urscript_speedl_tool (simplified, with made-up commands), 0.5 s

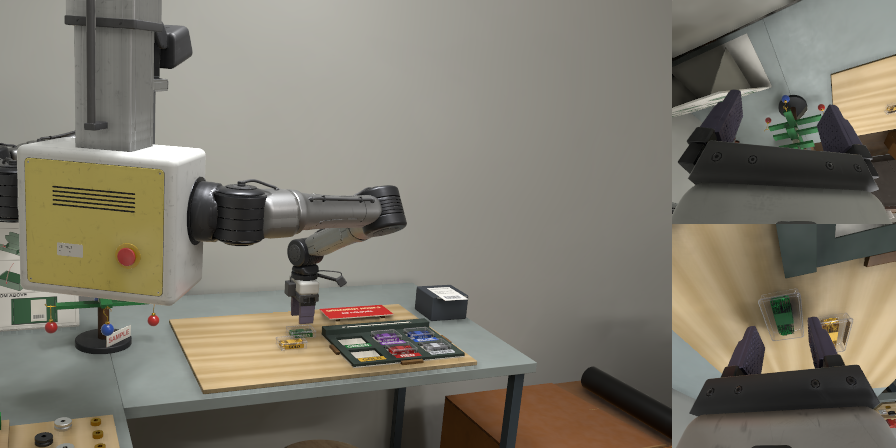R -46 664 1861, 0 100 0, 36 0 -93, 55. L -589 408 2006, 0 100 0, 99 0 -14, 94. Base. Camera 1493, 1 22 98, 100 -7 0

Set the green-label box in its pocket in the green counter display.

right: speedl(in_tool([-0.003, 0.001, 0.062, 0.00, 0.00, 0.00]), a=5)
right: rq_move(105)
left: speedl(in_tool([0.000, 0.000, 0.000, 0.00, 0.00, 0.00]), a=5)
left: rq_move(0)
set_base([0.000, 0.000, 0.000])
